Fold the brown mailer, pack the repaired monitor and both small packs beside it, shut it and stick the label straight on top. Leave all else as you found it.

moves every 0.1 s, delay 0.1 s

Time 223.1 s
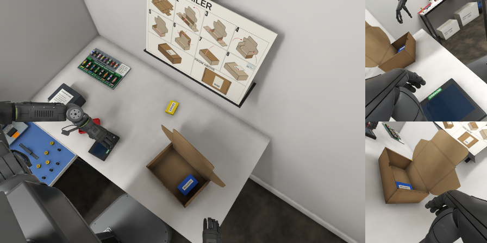C568 R523745238502598518509482598078t512494605i518585606m503585605r489585602l476584588e503681141 L410764332495599490414500550080t512516600i517405600m503403600r490405598l477411585e341674327

L498502500499504501500m500496498
L498501499499504500500t500502499
L498501499499503500500
L497501499499503500500
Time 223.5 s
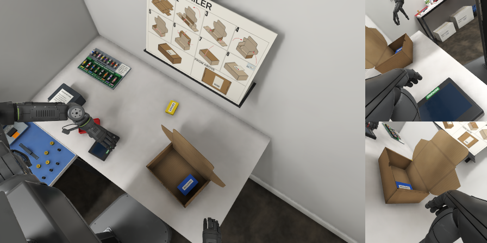C568 R523745238502598517509482598078t512494605i518585606m503585605r489585602l476584588e503681141 L409764332493599489416500554080t512524596i517398597m503397597r490397594l476401577e342676327

L497502499499503501500
L498501500499503501500
L499501499
L499507499
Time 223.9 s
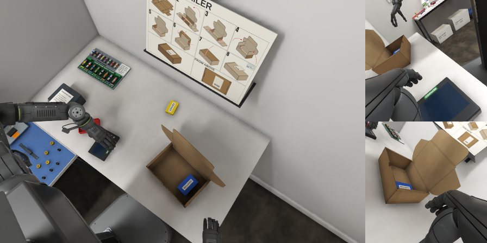C568 R523745238502598518509482598078t512494605i518585606m503585605r489585602l476584588e503681141 L408765332492599488418500557080t513524596i517398597m503397597r490397594l476401577e342677327

L500516499
L500524499
L500528499
L500523500
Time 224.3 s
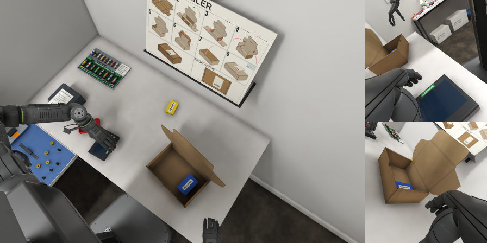C568 R523745238502598518509482598078t512494605i518585606m503585605r489585602l476584588e503681141 L408770332492599488418500557080t513524596i517398597m503397597r490397594l476401577e344683325

Lt500499500i500502501m500501501r500501501l500502501
Lt500495503i500506504m500505504r500505503l500505504
Lr500505504
L499500499i500505503m500506503r500505503l500504504
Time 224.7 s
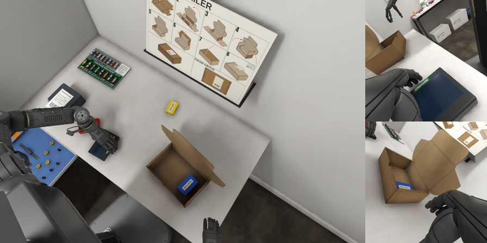C568 R523745238502598517509482598078t512494605i518585606m503585605r489585602l476584588e503681141 L408775332492599488418500557080t513521597i517401599m503400600r490399596l476404579e345686324

Lt500498501i500506503m500507503r500505503l500506505
Lt500497501i500506503m500506503r500506503
Lm500505503r500505503
Lt500497501i500499500m500504502r500505503l500505503
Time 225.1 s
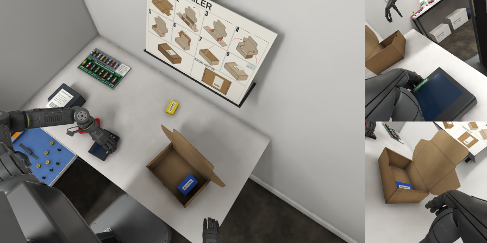C568 R523745238502598518509482598078t512494605i518585606m503585605r489585602l476584588e503681141 L408775332492599488418500557080t513517600i517408602m503407603r490406600l476410584e345686324

Lt500497502m500505502r500505502
Lt500497502m500506501r500505501
Lt500497502r500505500
Lt500495503m500506501r500505500
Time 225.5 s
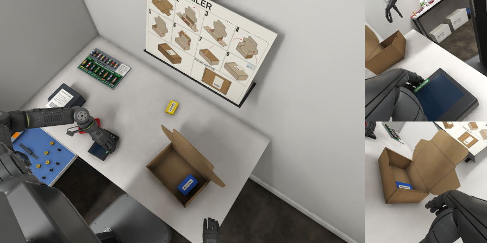C568 R523745238502598518509482598078t512494605i518585606m503585605r489585602l476584588e503681141 L408775332492599488418500557080t512514601i517406602m504409605r490412602l476414587e345686324

Lm500504501r500505500l500497498
Lt500499500r499500500
Lm500506500l500497498
Ll500498499
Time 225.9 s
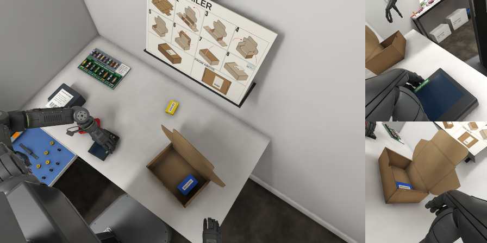C568 R523745238502598518509482598078t512494605i518585606m503585605r489585602l476584588e503681141 L408775332492599488418500557080t512513602i517406602m504411605r489414602l476412585e345686324

Ll500498499
Lt500491503i500506502m500503501r501502501
Lt500477504i500513504m500506501r501504501l500502501
Lt501465504i500519505m500510502r501505501l500503502
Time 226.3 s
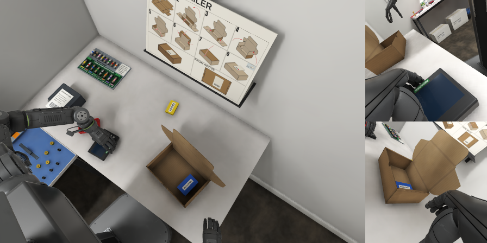C568 R523745238502598518509482598078t512494605i518585606m503585605r489585602l476584588e503681141 L408775332492599488418501557080t513511603i517410603m504412604r489414602l476410584e345686324

Lt501465503m500512502r500505501
Lt500463502i500522505m500517500r500506501
Lt500463503
Ll500501501
Li499521505
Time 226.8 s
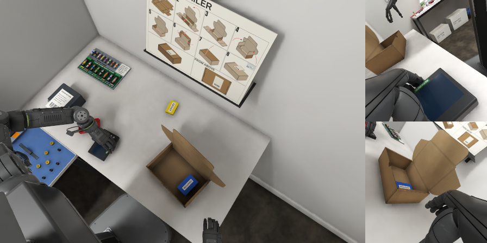C568 R523745238502598518509482598078t512494605i518585606m503585605r489585602l476584588e503681141 L408774332492599488418500557080t513511603i518410604m504413605r489414602l476412586e345686324

L499502500
Lm500515500r500505501l500502501
hold
Ll500502501
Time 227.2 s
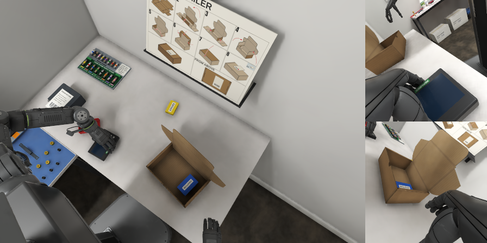C568 R524745238502598518509482598078t512494605i518585606m503585605r489585602l476584588e503681141 L408774332492599488418500557080t513512603i517409604m503413605r489414602l477416588e345686324

Ll500502501
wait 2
L499501500
L499500500
L499498500
L499496500
L499494500t499461503i500520504l500502501
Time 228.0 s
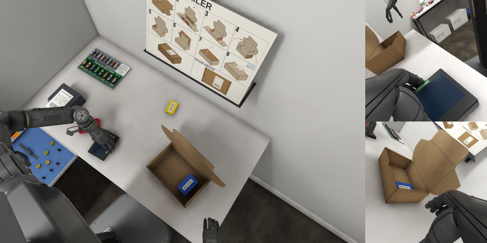C568 R523745238502598518509482598078t512494605i518585606m503585605r489585602l476584588e503681141 L408774332492599488418500557080t513512603i517410604m503414605r489415603l477417589e344685324

L500493500
L500494499
Lt499460503i500517504m501512500l500502501
L499498499
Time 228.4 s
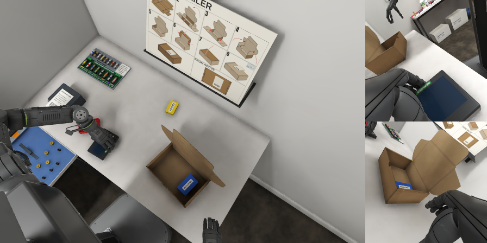C568 R523745238502598518509482598078t512494605i518585606m503585605r489585602l476584588e503681141 L408772332492599488418500557080t512512603i518413605m503416605r489416603l477419589e344684324

hold
hold
Li499514503
L499504500501499499500t500483503i500505501m500504500r500501500
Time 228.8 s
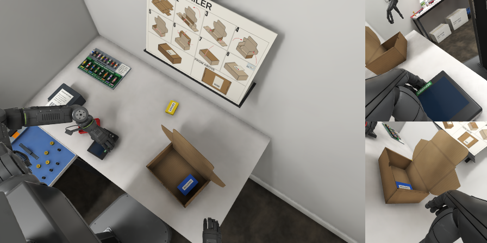C568 R524745238502598518509482598078t512494605i518585606m503585605r489585602l476584588e503681141 L409771332491599489418499557070t512502606i518418606m504419605r489418603l477420590e344683325

L497510501502497497500t500510497i500496499m500497500r500498500l500499500
L496512502502497496500t500513497i500495499m500496500r500497500l500498499
L496514502t500514496i500493498m500495500r500496500l500497499
L497513502t500509497i500494498m500496500r500496500l500497498
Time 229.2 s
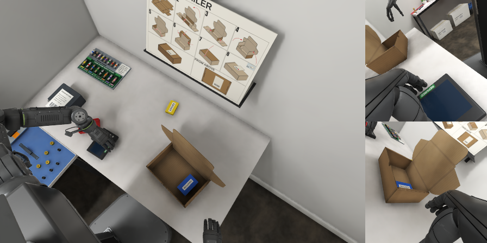C568 R524745238502598518509482598078t512494605i518585606m503585605r489585602l476584588e503681141 L409772332493599493416498555080t512513602i518415606m504416605r489416603l477420590e343682324

L498511501t500504498i500495498m500496500r500496500l500496498
L498509500498499498500t500490504i500505501m499503500r500502499l499499500
Lt500489504i500505501r500502499l499497499
Lt500489504i500504500r500502499
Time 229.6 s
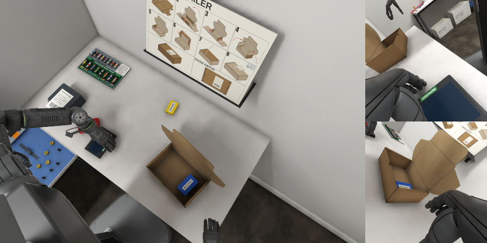C568 R524745238502598518509482598078t512494605i518585606m503585605r489585602l476584588e503681141 L409773332492599493416497554080t512518600i518419607m503416605r489415603l477416588e343683324

Lt500489504i500499499m500502500r500502500l500501500
Lt500489504r500502500l500502501
Li500497498
Li500496498l500498499
Lt500489504i500496498l500499500
Li500492498l500501500
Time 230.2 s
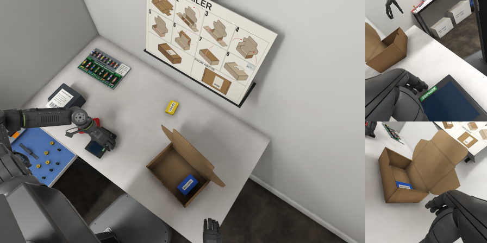C568 R524745238502598518509482598078t512494605i518585606m503585605r489585602l476584588e503681141 L409773333492599493416497554080t512517601i517421607m503418605r489417602l477416588e343683324

Lt500492503
Lt500488504i500496499m500501500
Lt500483505i500502501m500503500
Lt500480506i500505501m500503500l499497499
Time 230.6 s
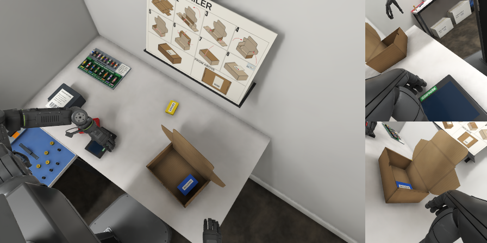C568 R524745238502598518509482598078t512494605i518585606m503585605r489585602l476584588e503681141 L409773333492599494416497554080t512517601i517415606m503419605r489417602l477420590e343683324

Li500504501
Li500503501m500502500
Lt500481505m500501500
hold
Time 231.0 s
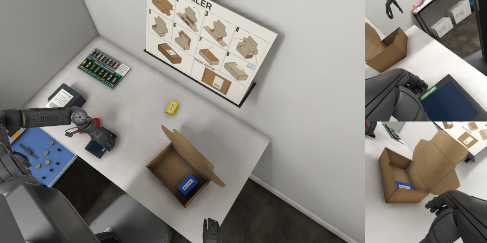C568 R524745238502598518509482598078t512494605i518585606m503585605r489585602l476584588e503681141 L408772333492599494416496554080t512515601i517420607m503421605r489417602l477417589e343683324

hold
hold
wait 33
L499508495497499496500
L501508489497497496500
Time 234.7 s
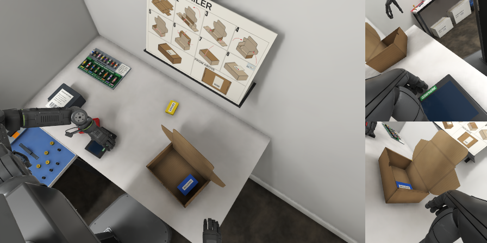C568 R524745238502598518509482598078t512494605i518585606m503585605r489585602l476584588e503681141 L408772333492599494416496554080t512515601i517421607m503421605r489417602l477417589e343682324

L503508480497493497500
L505508471497488497500
L507507464497483497500
L508507460497479497500
